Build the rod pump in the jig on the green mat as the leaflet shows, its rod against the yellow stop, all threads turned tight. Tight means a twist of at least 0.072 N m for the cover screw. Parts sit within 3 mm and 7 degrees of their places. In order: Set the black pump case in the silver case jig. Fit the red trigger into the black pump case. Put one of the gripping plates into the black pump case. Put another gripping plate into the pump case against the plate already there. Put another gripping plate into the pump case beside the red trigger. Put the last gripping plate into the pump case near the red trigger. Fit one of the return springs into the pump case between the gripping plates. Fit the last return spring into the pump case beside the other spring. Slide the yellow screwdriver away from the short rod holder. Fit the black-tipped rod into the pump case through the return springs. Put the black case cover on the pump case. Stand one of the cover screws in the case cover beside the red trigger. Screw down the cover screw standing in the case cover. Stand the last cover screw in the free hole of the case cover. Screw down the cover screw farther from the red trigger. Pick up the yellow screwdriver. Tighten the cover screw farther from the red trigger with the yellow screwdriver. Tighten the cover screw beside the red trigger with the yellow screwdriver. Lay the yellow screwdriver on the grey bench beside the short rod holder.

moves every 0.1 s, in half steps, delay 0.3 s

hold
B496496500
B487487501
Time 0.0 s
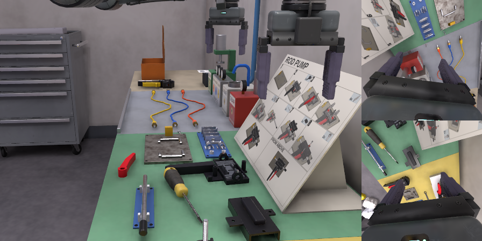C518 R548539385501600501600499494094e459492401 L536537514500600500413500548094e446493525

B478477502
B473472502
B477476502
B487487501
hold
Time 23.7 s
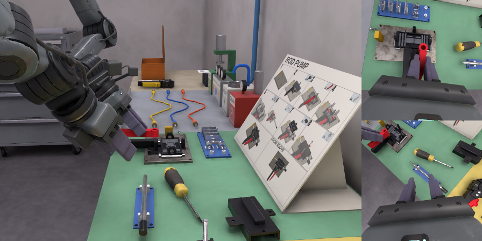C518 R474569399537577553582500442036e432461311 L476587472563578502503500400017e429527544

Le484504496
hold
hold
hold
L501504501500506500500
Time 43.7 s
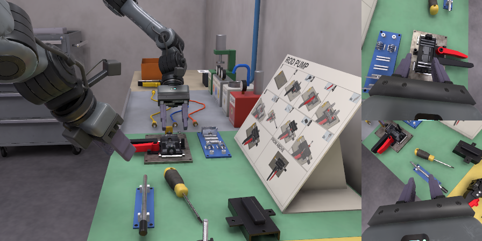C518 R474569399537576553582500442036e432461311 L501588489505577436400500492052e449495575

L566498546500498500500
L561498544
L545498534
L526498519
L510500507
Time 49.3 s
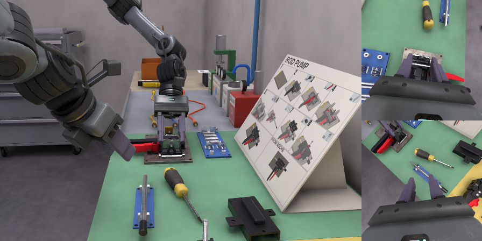C518 R474569399537576553582500442036e432461311 L495592467499576435401492492046e454503563

L503504500503500491500
L499506501502500483500
L496508502502500483500
L497508500501500487500
L499504499
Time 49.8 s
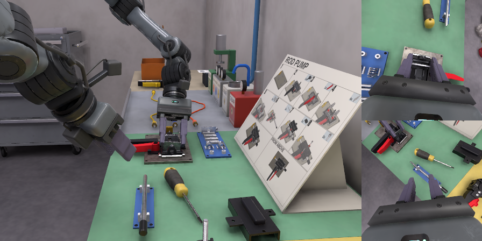C518 R474569399537576553582500442036e432461311 L496593467500576436401493492046e453504563

L497502500
hold
hold
hold
hold
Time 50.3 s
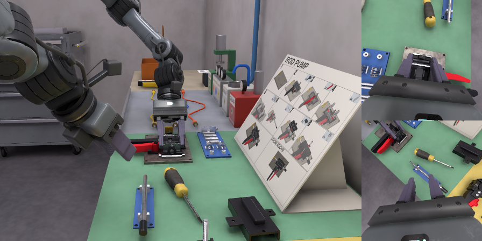C518 R474569399537576553582500442036e432461311 L495594467506576436400500491046e451504564

hold
L497502500500500500510
L497502500500500500506
hold
hold
hold
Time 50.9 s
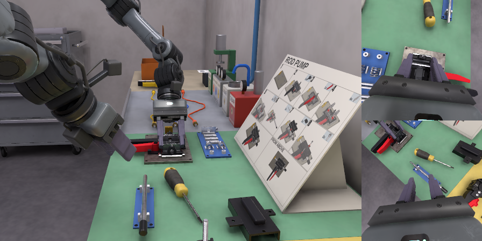C518 R474569399537576553582500442036e432461311 L495594467506576436400500491046e451504564

hold
L504490501
L507466507e498490514
L515448522
L531452552
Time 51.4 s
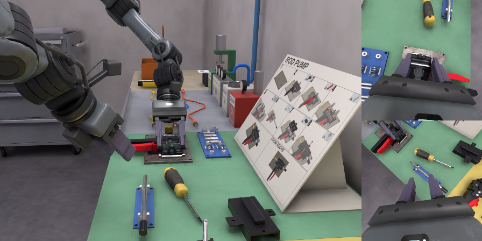C518 R474569399537576553582500442036e432461311 L495595468506576436400500492052e451504564

L546466574
L553482586
L555492588
L553496586
L553500586
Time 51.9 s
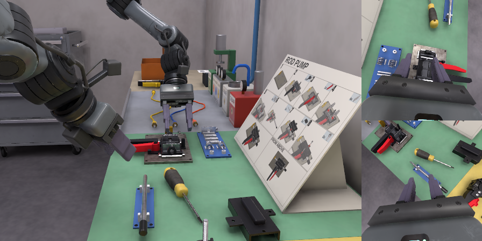C518 R474569399537576553582500442036e432461311 L503584480506576436400500491052e451496572

L553504584
L549510577
L541518567
L531520552
L518514528
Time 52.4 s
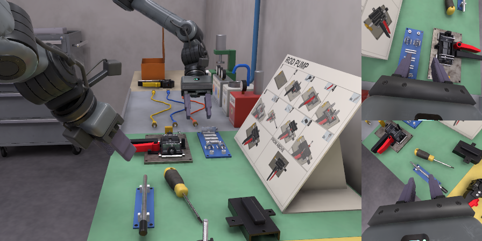C518 R474569399537576553582500442036e432461311 L518584504506576436400500491052e455491573

L507506510
L502502504
hold
hold
hold
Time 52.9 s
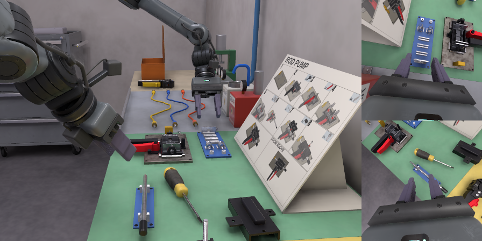C518 R474569399537576553582500442036e432461311 L524587513506576436400500492052e459490570

L501522482500500500508
L501540467
L499542472
L500534489e514508477
L500520500e511500488
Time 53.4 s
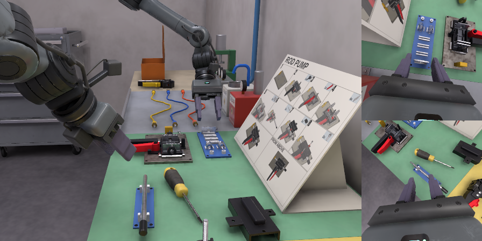C518 R474569399537576553582500442036e432461311 L524592510505576436400500492052e460493566

Le504498498
hold
hold
hold
hold
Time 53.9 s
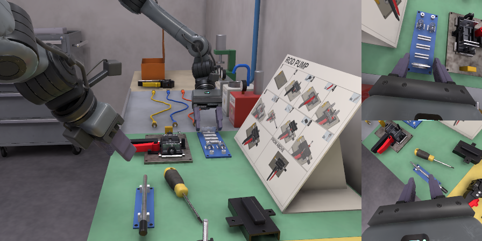C518 R474569399537576553582500442036e432461311 L524596508505576436400500492060e462494563

L500500500500502500460
L500500500500502500460
L501500499500500500460
L500500500
L500500500500500500460
L500500500500500500490
L500500500500500500490
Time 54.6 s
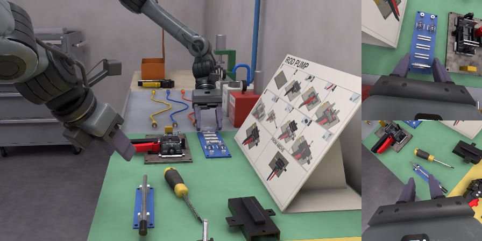C518 R474569399537576553582500442036e432461311 L524596508505576436400500492047e462494563

L500500500500500500490
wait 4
L498474496
L493450487
L478456465500500500500
L460478440
L450490422
L448492421
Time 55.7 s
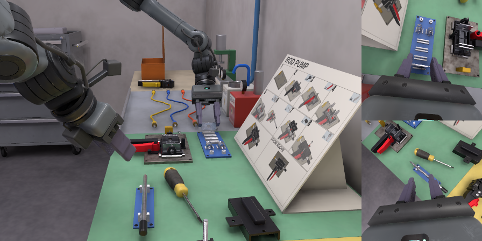C518 R474569399537576553582500442036e432461311 L523589506505577436400500492046e459491568

L450492422
L450492422
L448492421
L448492421
L450496425
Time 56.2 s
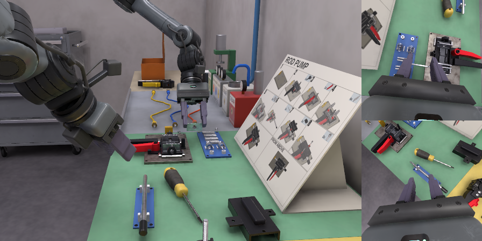C518 R474569399537576553582500442036e432461311 L509587486505577436400500492046e455495570

L456502430
L472520457
L488534483
L497528497
L499514499
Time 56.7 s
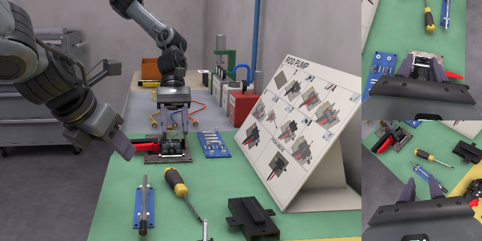C518 R474569399537577553582500442036e432461311 L496586466505577436400500492046e454500565

hold
L501502501
L501500501
hold
hold
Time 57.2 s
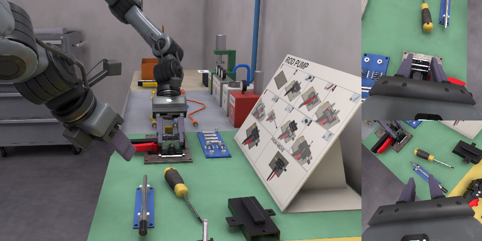C518 R474569399537576553582500442036e432461311 L495591464505577436400500492046e454502564

L503500503499500510500
L504502504499500518500
L506506503498500517500
L503510500497502511500
L501508501
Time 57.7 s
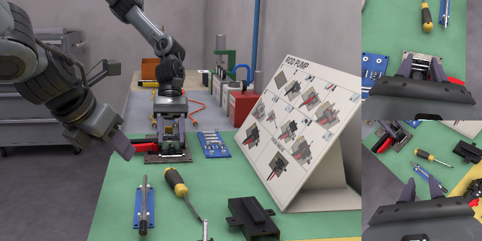C518 R474569399537576553582500442036e432461311 L495592465500577436401493492046e456502562

L504504501
L501504501503500491500
L500506500502498483500
L499506501502498483500
L499506501501500487500
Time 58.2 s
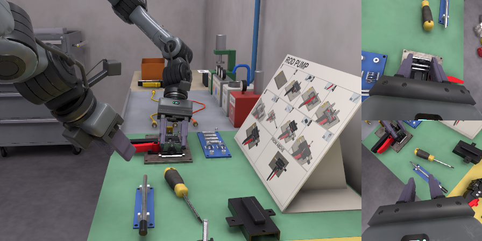C518 R474569399537577553582500442036e432461311 L496593465497576435401490493046e457502560

hold
hold
hold
L500502500500500500510
L500502500500500500506
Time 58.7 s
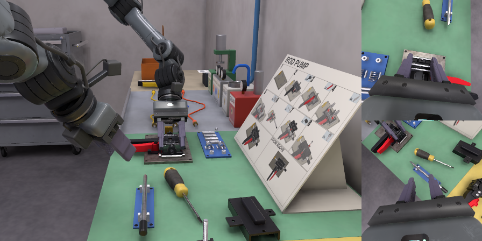C518 R474569399537576553582500442036e432461311 L495595465505576436400500492046e454503562

hold
hold
L500486500
L503458503
L517440514
L536432526
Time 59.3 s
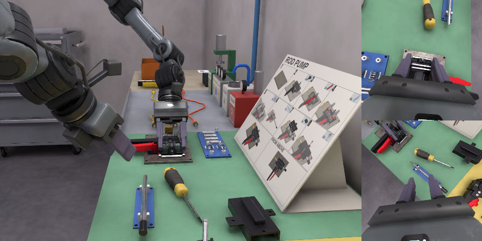C518 R474569399537577553582500442036e432461311 L495594465505576436400500492052e454503563

L552446535
L566472546
L573496550
L572510549
L560526541
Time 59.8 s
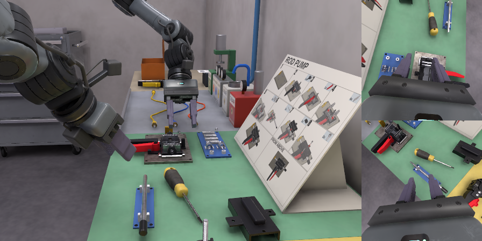C518 R474569399537576553582500442036e432461311 L507580473505577436400500492052e457495568

L542542531
L526540519501498499500
L513524510
L506510506
L503504503500500500500
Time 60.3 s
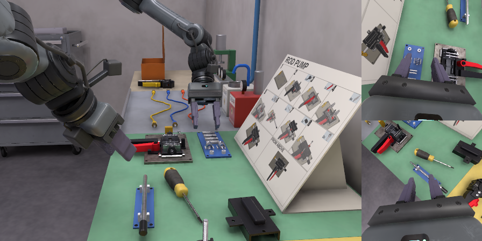C518 R474569399537577553582500442036e432461311 L521587483505576436400500492052e463494561

hold
hold
hold
hold
hold
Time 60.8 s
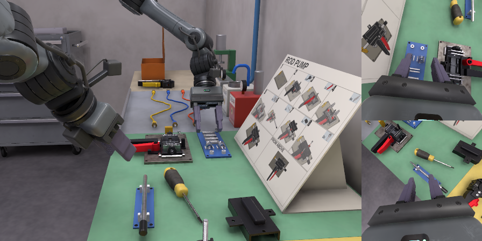C518 R474569399537576553582500442036e432461311 L522589483505577436400500492052e463495560

hold
hold
hold
hold
hold
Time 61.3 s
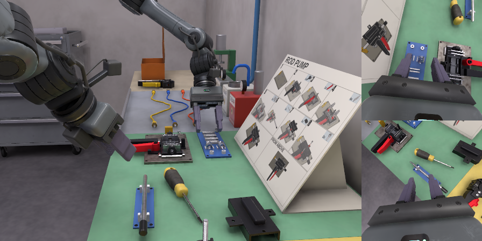C518 R474569399537576553582500442036e432461311 L522589483506577436400500492052e463495561

hold
L500500500500500500473
hold
hold
hold
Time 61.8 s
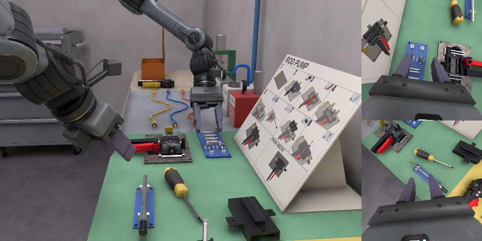C518 R474569399537576553582500442036e432461311 L522589483506577436400500492052e463495561

hold
hold
L500506494
L501522482
L499532475
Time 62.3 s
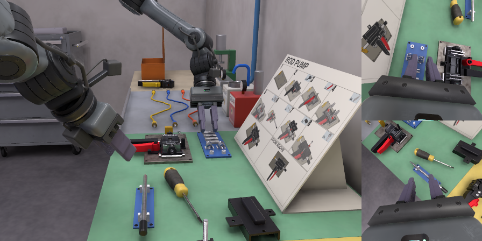C518 R474569399537576553582500442036e432461311 L522589483506577436400500492025e463495561

L498532479
L500526489
L503520497
L501514501
L500506500
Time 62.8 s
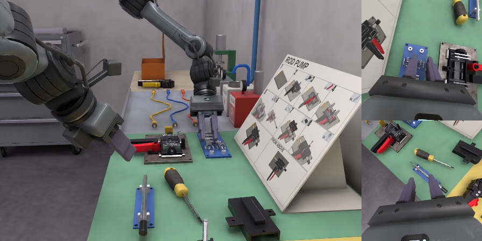C518 R474569399537577553582500442036e432461311 L522596478505577436400500492025e465499554

hold
L500500500
hold
L500500500500500500475
hold
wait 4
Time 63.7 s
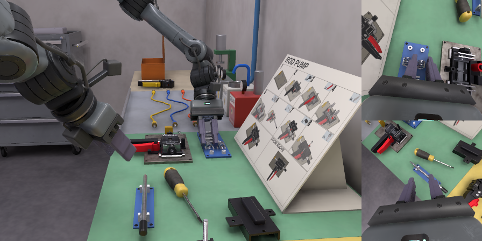C518 R474569399537576553582500442036e432461311 L522597479506577436400500492025e465499553

hold
hold
L492472500
L476448502
L445454506
L411472504
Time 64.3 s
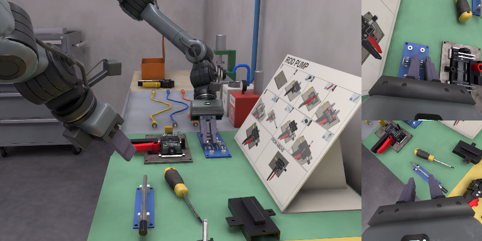C518 R474569399537576553582500442036e432461311 L522597478505577436400500492017e464498555

L393482503e434502564
L397488504
L432508502
L467528499
L489526497
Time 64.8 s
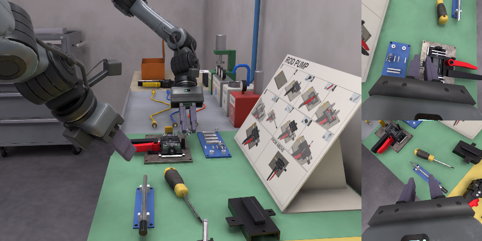C518 R474569399537577553582500442036e432461311 L501587480506577436400500491017e450496572

L496514499
hold
L499502501
hold
hold
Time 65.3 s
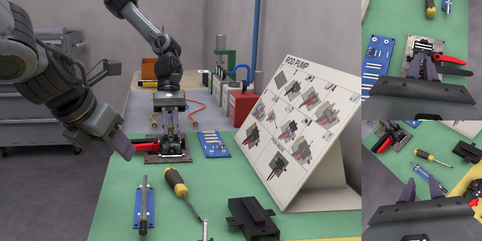C518 R474569399537576553582500442036e432461311 L494592480505577436400500492017e448499572

hold
L501508501
L500514503
L499514501
L500512500
L501508499
